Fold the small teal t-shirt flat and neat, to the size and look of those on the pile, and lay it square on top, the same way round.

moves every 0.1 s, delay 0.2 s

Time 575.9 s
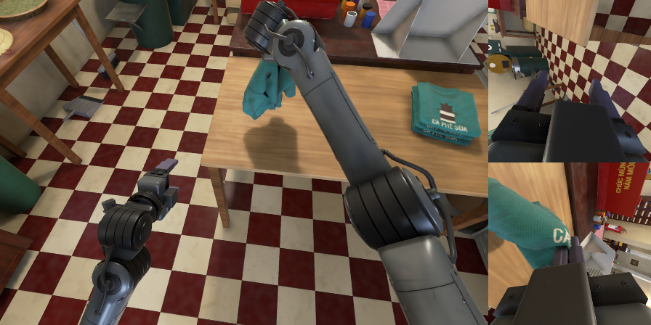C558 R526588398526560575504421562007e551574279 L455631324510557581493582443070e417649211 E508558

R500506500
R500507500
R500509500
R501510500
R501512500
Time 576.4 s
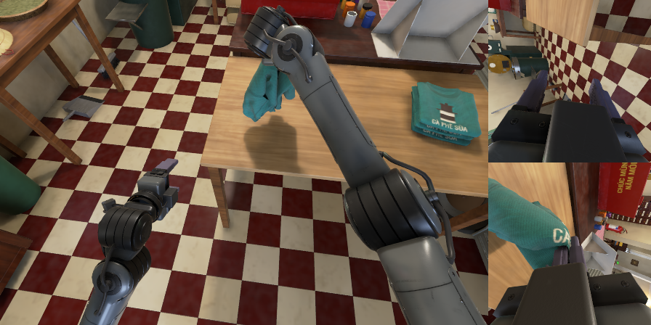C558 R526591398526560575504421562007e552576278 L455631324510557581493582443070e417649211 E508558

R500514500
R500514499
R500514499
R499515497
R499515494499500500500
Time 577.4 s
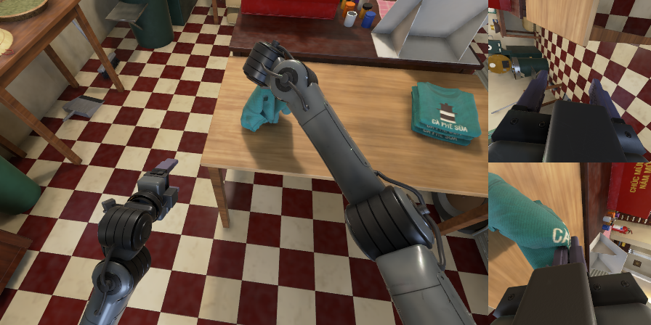C558 R525605392526563573504423564007e557589276 L455631324510557581493582443070e417649211 E508558

R497512481
R498514482499500500500
R498514483
R497514484
R498515485501500500500
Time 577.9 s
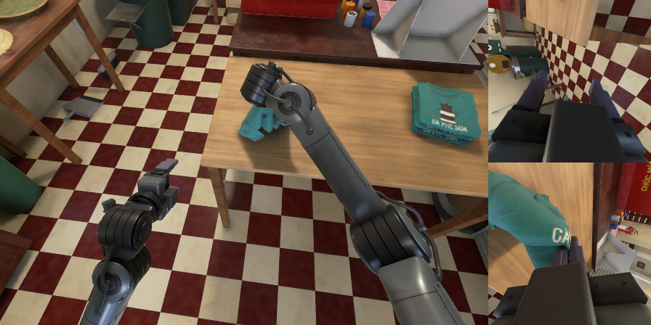C558 R524613381526565572504425566007e562599272 L455631324510557581493582443070e417649211 E508558

R497516485
R498516484
R498516485501500500500
R498516485
R498516485
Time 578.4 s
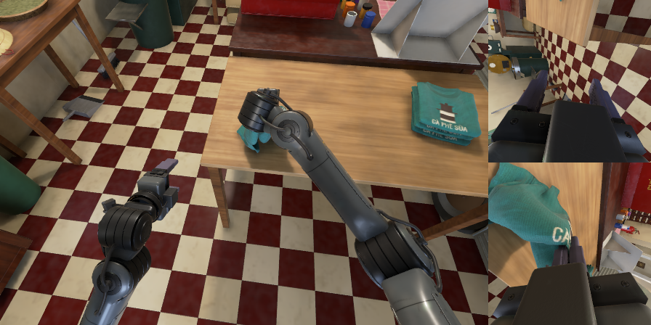C558 R522621372526564572504424565007e568607268 L455631324510557581493582443070e417649211 E508558

R498516486501500500500
R498517486502500500500
R498518487503500500500
R498518487503500500500
R498517487503500500500
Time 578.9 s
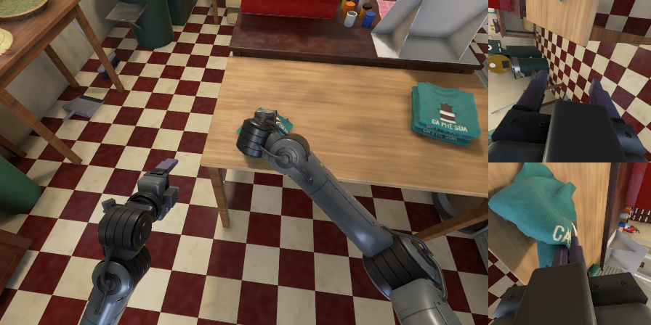C558 R521630364526562574504422563007e574612264 L455631324510557581493582443070e417649211 E508558

R498518488503500500500
R499519488503500499500
R498518488504500499500
R498518489504500500500
R499518489503500500500
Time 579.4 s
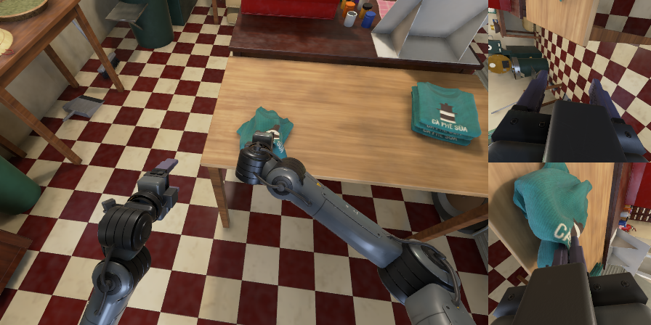C558 R520641357526557578503419558007e580612263 L455631324510557581493582443070e417649211 E508558

R499517489503500500500
R499515491504500500500
R499514492503500500500
R499511493502500500500
R499510493502500500500
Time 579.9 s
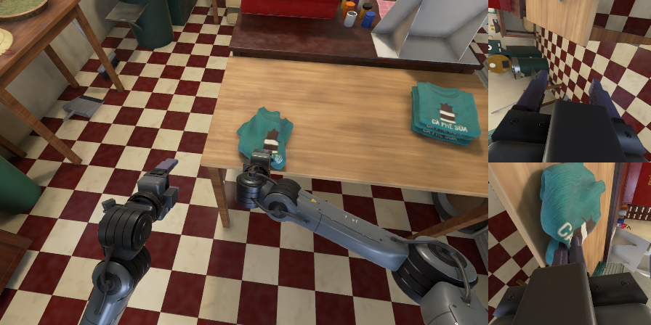C558 R520650352526551582503414552007e584608264 L455631324510557581493582443070e417649211 E508558

R499509494502500500500
R499508495502500500500
R499507496502500500500
R500505497
R500504497501500500500
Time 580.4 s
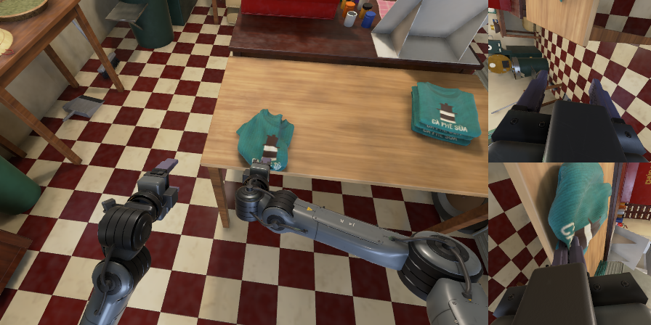C558 R519655348526547584503412548007e584606265 L455631324510557581493582443070e417649211 E508558

R500503498
R500502499
hold
hold
hold
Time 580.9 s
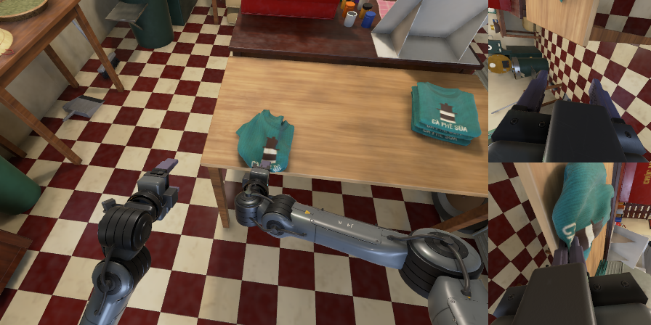C558 R519657347526546585503412547007e584605265 L455631324510557581493582443070e417649211 E508558

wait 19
R500500500500500500497 L501499501
R500500501500500500509 L501499502
R500499502 L501498503499500500500
R500499502500500500510 L503497503
R501499502500500500505 L504496505499500500500
R500498503500500500504 L503497506498500501500
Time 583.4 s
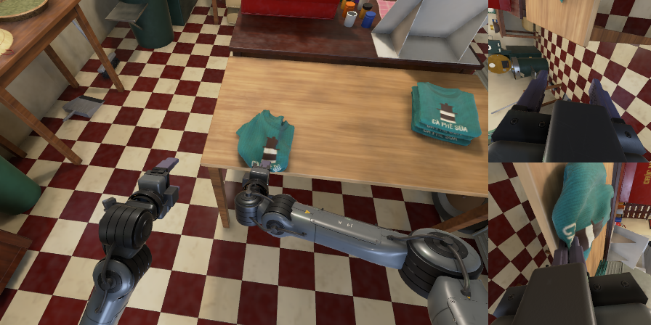C558 R519656348526546585503412547008e583605265 L455631325510558581493581442070e416649214 E508558

R500497503 L504496507498500500500
R500497502500500500511 L505495507497500500500
R501496501 L507495508497500500500
R500496500500500500511 L506495510498500501500
R499495499 L506495510497500501500
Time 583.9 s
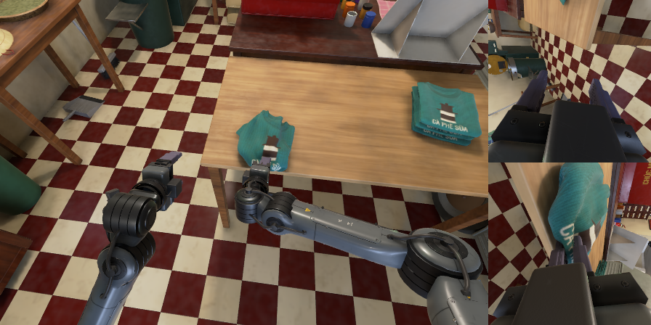C558 R519655349527546585503412547028e584605265 L458628328510561578493579439070e417648224 E508558

R499495497499500500504 L506494509497500500500
R499495491 L508495509497500500500
R498494486499500500504 L508496509497500500500
R497493483499500500500 L507496510497500500500
R497493483499500500503 L507495510498500500500
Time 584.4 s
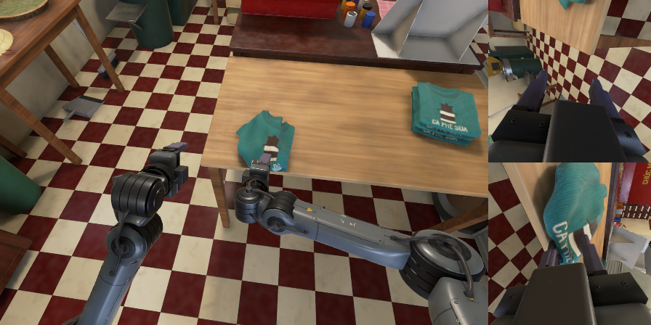C558 R519652346526547584503412548042e585606264 L461626334509566575492575435070e421647234 E508558

R498492487499500500500 L508495510498500501500
R498491491498500500503 L508496510497500501500
R500489495497499502500 L507497511497500500500
R502487498496497503503 L508497510497500500500
R505484499496497503500 L509497509497500500500
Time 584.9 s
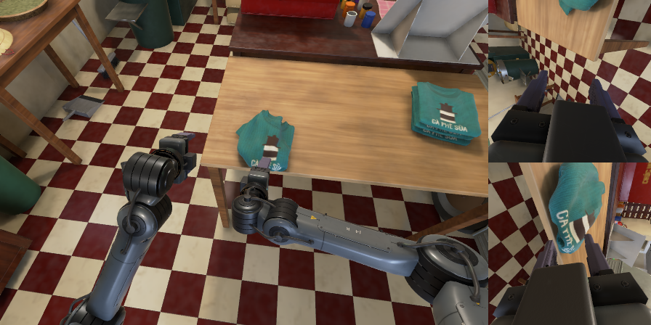C558 R517648339526550583503414551048e588609262 L466623340509569571491572431070e425644244 E508558

R507482499496497503503 L508497510497500500500
R509480499496497504500 L508497510
R511479499496497504503 L509497510498500501500
R511479498496497503500 L509498510497500501500
R511479499496497503503 L509498510497500500500
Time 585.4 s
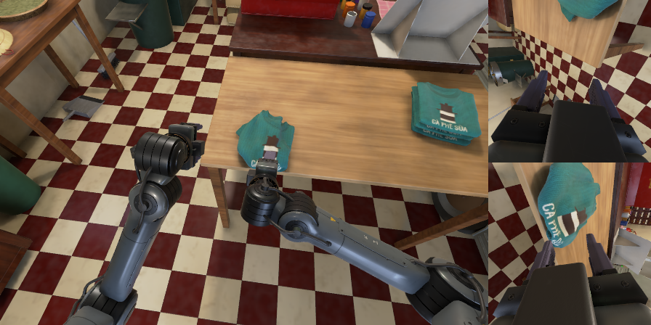C558 R521638338517558580506419558057e590621251 L470622345508573568491568428070e430641252 E508558

R512481499496498504500 L509497510497500500500
R513484499496498503503 L509497511497500500500
R514485503495499502500 L510498511498500500500
R515487506493500501500 L510498510498500501500
R516489511492500501500 L509498511497500501500
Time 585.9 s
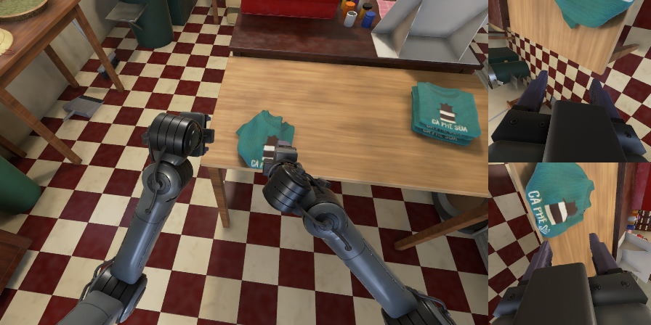C558 R528628338509566575508425565063e578634241 L475620351508577563491564424070e436637259 E508558

R517490515493501501504 L510498511497500500500
R517491517493501501500 L510498510498500500500
R517492517494500500500 L509499509498500500500
R514493516495500500500 L508499508498500500500
R512494515495500501503 L507499506498500500500
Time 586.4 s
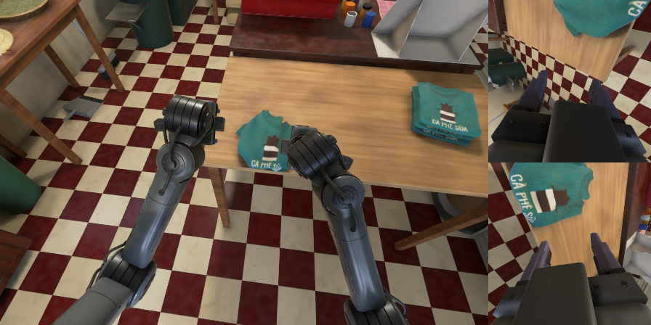C558 R537622345508576564510435576067e562634246 L481620357507580560490560421070e441632265 E508558

R511496513496500501500 L506500505
R509497510497501500500 L504500505499500500500
R507498508497501500500 L503500503
R505499506498500500500 L503500503
R503499503
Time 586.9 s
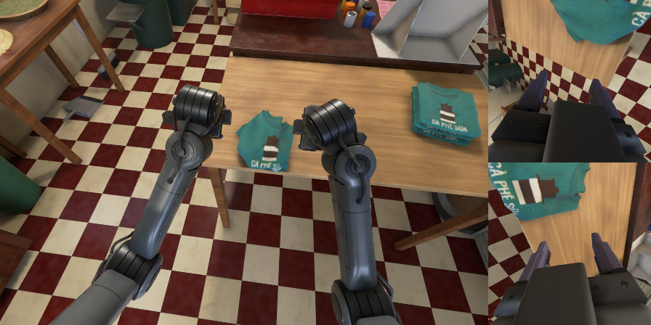C558 R543620352507581558510442581070e558629252 L484619360507582557490558419070e444630267 E508558

hold
R500500500
hold
hold
hold
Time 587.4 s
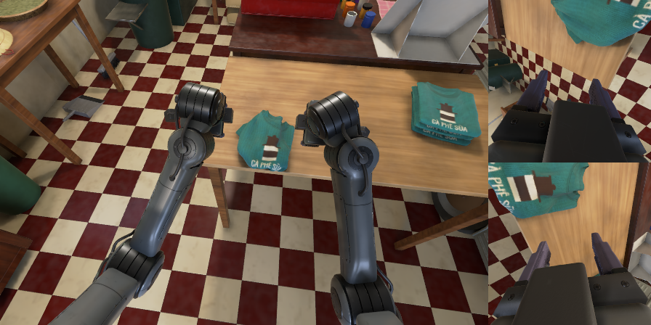C558 R544619353507582557510443581070e558628253 L485619361507582557490558419070e444629268 E508558

B505500500
B517500501
B532499503
L501497506500500500500 B543499504
B547500504
L500499501 B542501504
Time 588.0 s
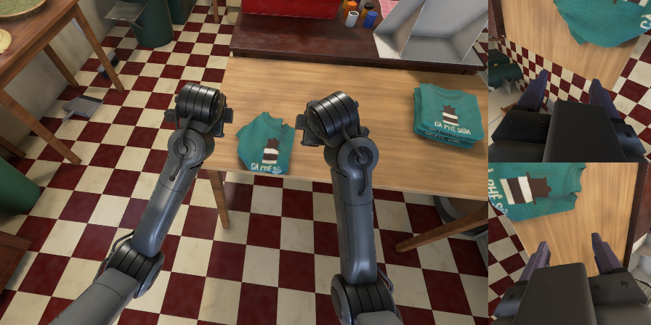C558 R544620353507582557510443581070e558628256 L485620360507582557490557419070e445629271 E508558

B529500503
hold
hold
hold
hold
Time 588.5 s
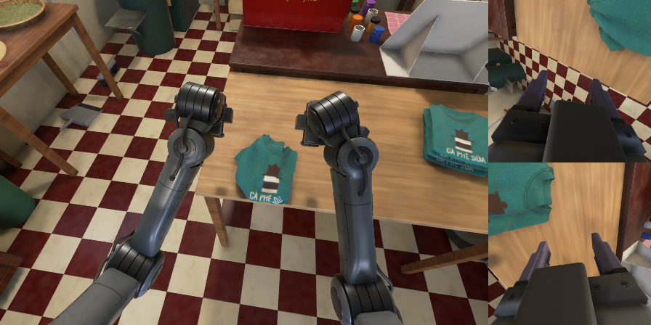C558 R544619354507582557510442581070e558628252 L485619361507582557490557419070e444629267 E508558

hold
hold
hold
hold
hold
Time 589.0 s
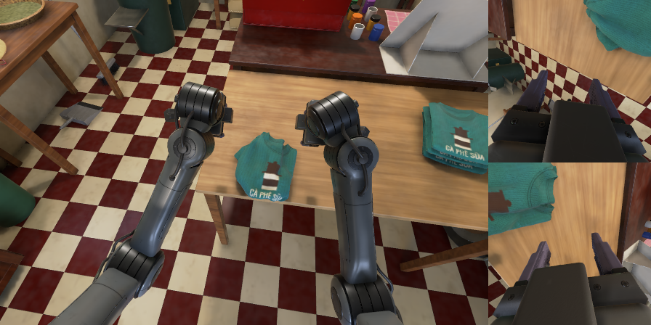C558 R544619353507582557510442581070e558628253 L485619361507582557490557419070e444629268 E508558

hold
R500502501498500500500 L502502501498500500500
R500506501496500500496 L504506500496500501496
R500508502495500501500 L507509500495500501500
R500511503493501501491 L509511501493500501491
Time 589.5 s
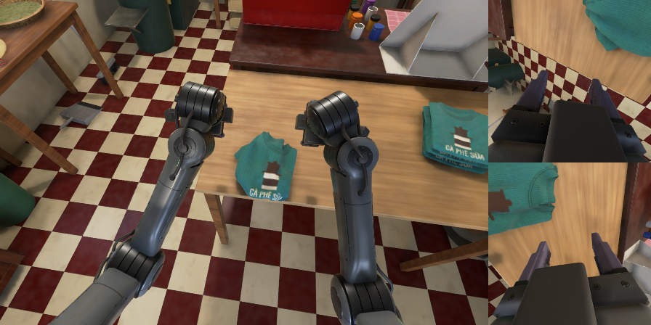C558 R544620354507583555510444582070e557627253 L485620361507583555490556417070e445628268 E508558

R499514504490501501500 L511514501490501501500
R499516504488500502487 L513516501488501501492
R499517504488500502500 L513517501488500502500
R499517503488500502495 L511517501488500502496
R499516501487501502500 L509517500487501502500
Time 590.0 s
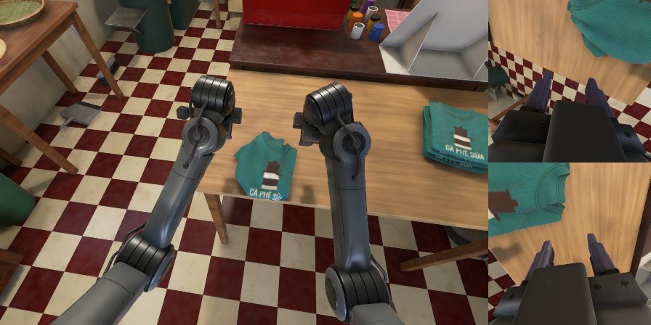C558 R544628355505592540512460591057e553622258 L491628361505592539488540409057e453623272 E508558

R498516501488501501497 L508516499488501502497
R499516501489500501500 L507515499490500501500
R499515501491500501500 L506515499491500501500
R498514501493500501500 L505515499493500501500
R499514501495500501497 L504514500494500501497
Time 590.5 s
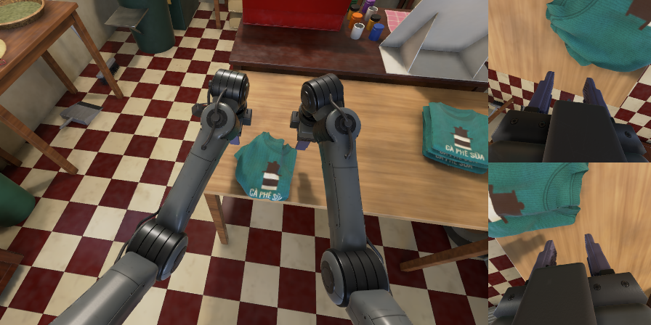C558 R543637356503598518514482597049e551615264 L496637361503598518487518403050e460616275 E508558

R499514501496500501500 L504514500495500501500
R499515501495500501500 L504514500496500500500
R498514501495500501500 L503514500495500500500
R498512501496500500497 L502513500495500501500
R499511501496500500500 L501511500496500501500
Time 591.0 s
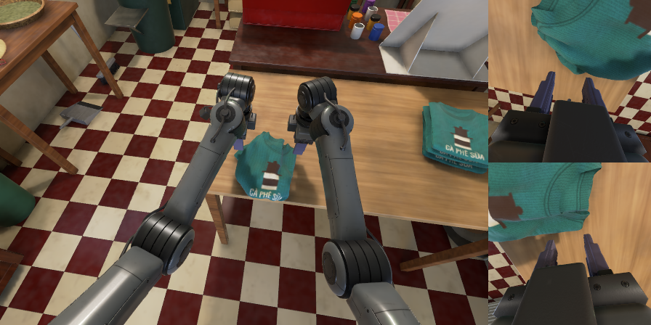C558 R543645357501600507514493599046e551611266 L498645361501600507486507401047e463613277 E508558

R499509500496500501500 L501509499497500500497
R499507499 L501506500498500500500
R499505499499500500500 L500504500498500500500
hold
L500501500
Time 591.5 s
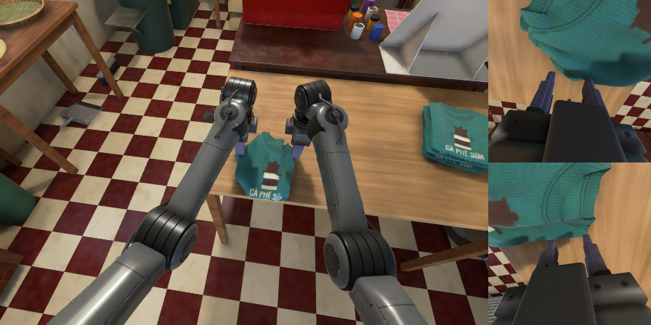C558 R542650357500600501514499599043e551608268 L499650361500600500486501401047e465610278 E508558

hold
hold
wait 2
R500502500 L499501500
R500504500 L499504500
R500506500 L500507500
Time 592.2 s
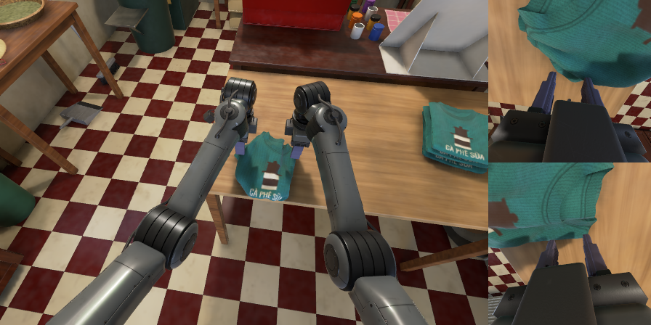C558 R542651357500600501514499599043e551608268 L499651361500600500486500401044e465610278 E508558

R500508499 L500508500
R500509499 L500509500
R500509499 L500509499
R500509500 L500509499
R500509500 L500509500
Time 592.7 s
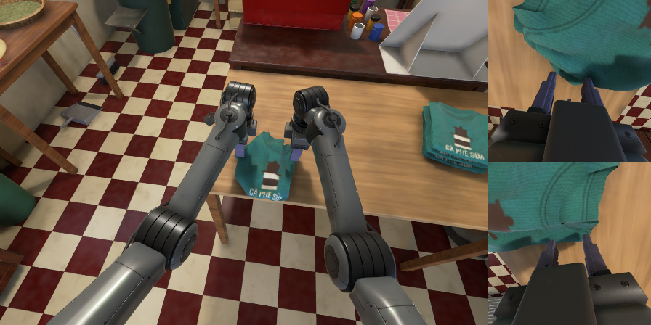C558 R542655357500600500514500599043e552609267 L499655361500600500486500401044e465611278 E508558

R500508500 L500509500
R500508499 L500508500
R500507499 L499507500
R500505500500500500497 L499505500
L500504500
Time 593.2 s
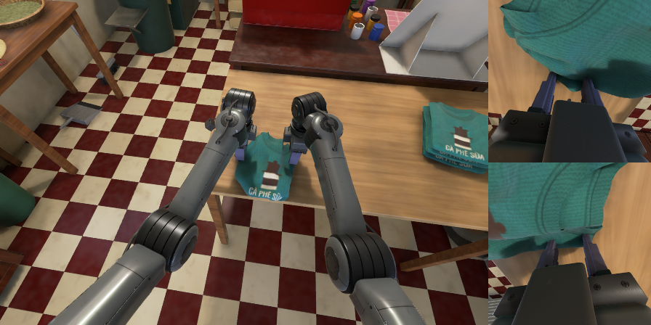C558 R542659356500600500514500599043e552610267 L499659361500600500486500401044e464612277 E508558

L500504499
R500501499500500500509
R500501499500500500497 L500504499501500501496
hold
hold
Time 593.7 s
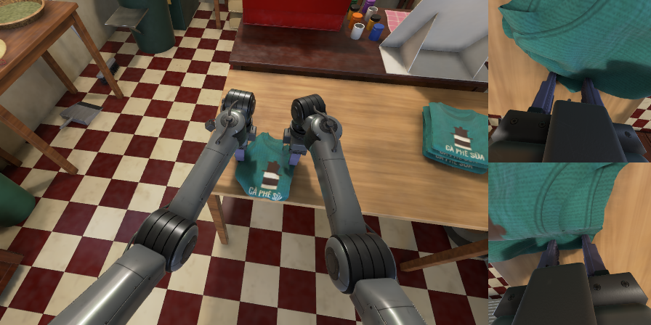C558 R542660357500600500514500599040e552610267 L499659361500600500486500401044e465611277 E508558

R500501499500500500508
hold
hold
R501501499500500500497 L500504499500500500496
hold
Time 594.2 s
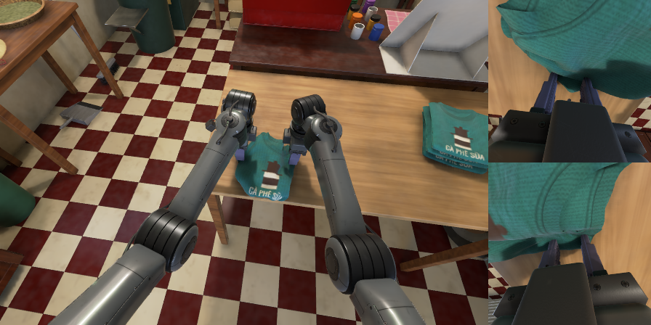C558 R542660356500600500514500599037e552610267 L499660361500600500486500401040e465611277 E508558

L499503500501500500500
hold
hold
L500503499
hold
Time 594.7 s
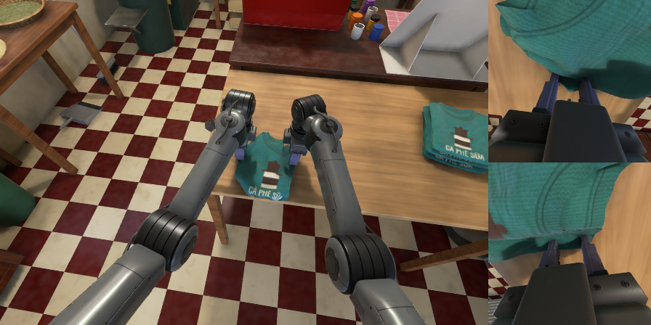C558 R542660356500600501514499599038e552610267 L499660361500600500486500401036e464611277 E508558

hold
R500501500500500500496 L500504500500500500496
hold
L500503499501500500495
hold
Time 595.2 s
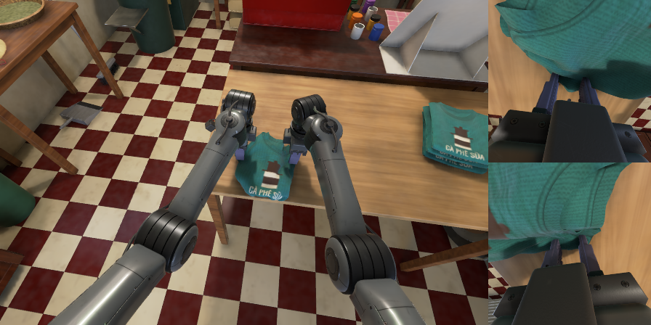C558 R542660357500600500514500599031e552610267 L499660361500600499486499401036e465611277 E508558

hold
hold
R500501499500500500497 L499503500500499500497
L499503500500499500496
L500503500
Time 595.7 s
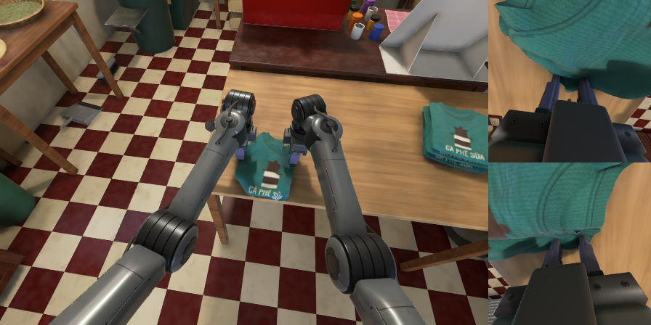C558 R542660356500600500514500599031e552610267 L499660361500600500486500401029e464612277 E508558

L500503500501500501500
hold
hold
R500501500500500500495 L500503499500500500496
hold
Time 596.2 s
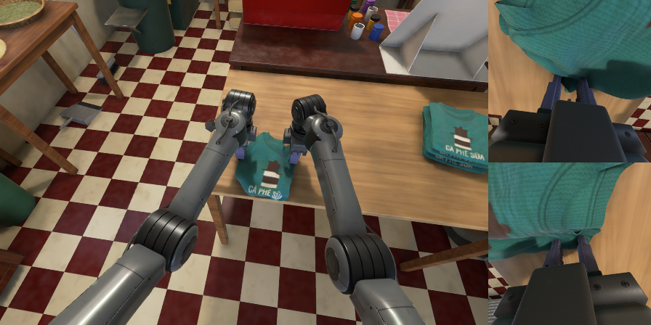C558 R542660356500600500514500599028e552610267 L499660361500600500486500401028e464611277 E508558

hold
R500501499500500500497 L500503500501500500496
hold
hold
R500501500500500500496 L499503499500500500496
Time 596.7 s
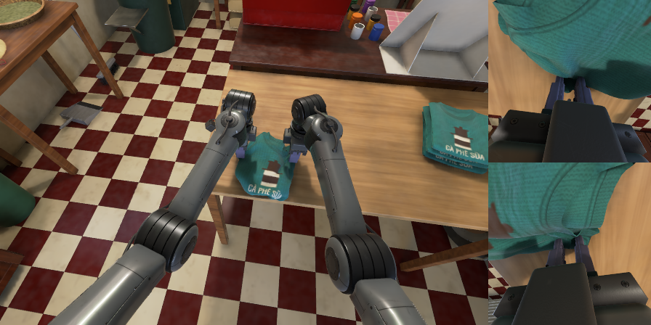C558 R542660356500600500514500599020e552610267 L499660361500600500486500401021e465612277 E508558

hold
hold
R499501499500500500496 L499503500501500501495
hold
R500501499 L500503499500499500500
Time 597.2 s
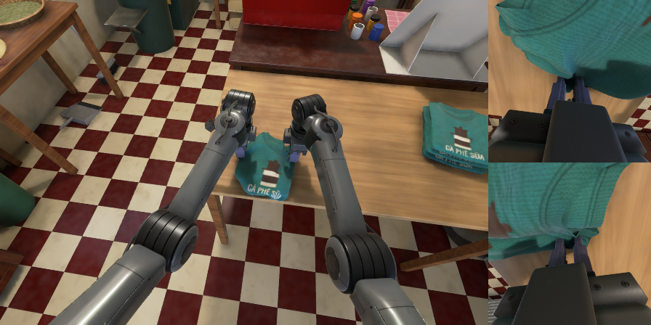C558 R542660357500600500514500599013e552610267 L499660361500600500486500401012e464612277 E508558

R500501499500500500494 L500503499500499500494
R500501499500500500494 L500503499500500500494
hold
hold
hold
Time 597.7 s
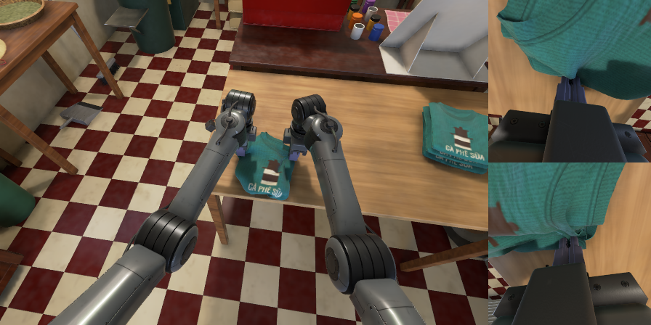C558 R542660357500600501514499599005e552610267 L499660361500600500486500401005e464612277 E508558

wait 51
R500500499 L499502499
R500498499 L499500499501500500500
R500496499502500499500 L499497499502500500500
R500493499503500499495 L499495499503500500500
R500491499503500500500 L499492500503500500500
R500489500503500500500 L499488500503500500500
R500487500504500499500 L500486500504500499500
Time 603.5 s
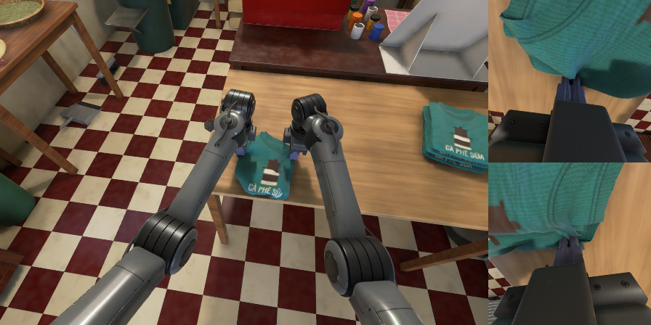C558 R542657356500600503514496599004e552612265 L498658361501600504486504401005e463614276 E508558

R500486498504500499500 L500486500504500499500
R500486497505500499500 L499486499505500500500
R500485498506500499500 L499485500506500499500
R501484498507500499500 L499484499507500499500
R501483497509500499500 L498483498509500499500
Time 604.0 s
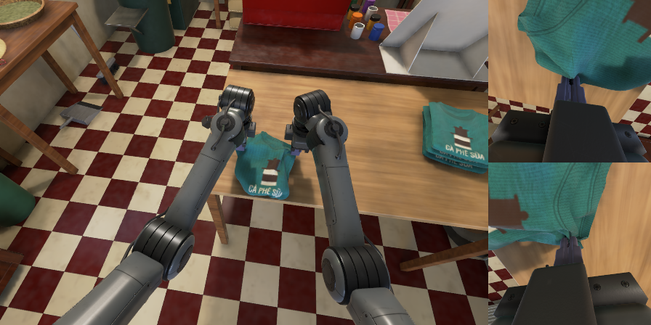C558 R542650355502599512514488598002e552617262 L498650361502599512486512402005e461618274 E508558

R500483496509500499500 L498482497509500499500
R500482494508500499500 L498482496508500499500
R500480494509500499500 L498481496509500498500
R500480494509500499500 L498480495509500498500
R500480493509500499500 L498479494509500499500
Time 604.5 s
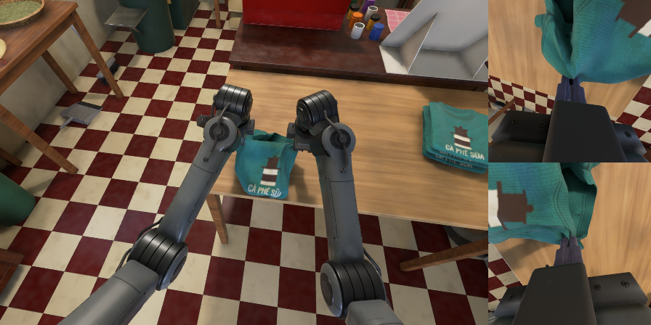C558 R542640353504596528513472595002e552624256 L497640359504596528487528405005e456625270 E508558

R501479492509500498500 L497478494508500499500
R501480493507500498500 L498481494507500499500
R501483494506500499500 L498484495506500499500e489503500
R500488496505500500500 L499488496505500499500
R500492497503500500500 L499492497503500500500
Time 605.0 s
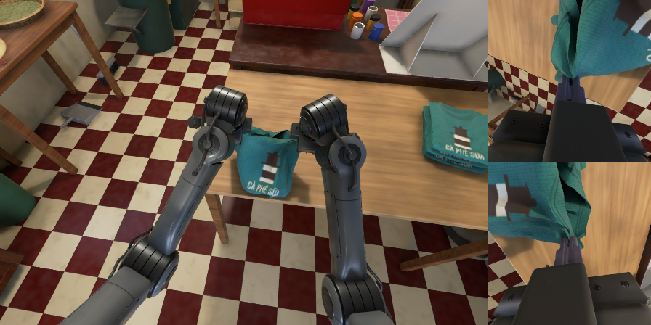C558 R542628349506590543512457589002e553629252 L496629356506590543487543411005e451628268 E508558

L499496499
R500499500
hold
hold
hold
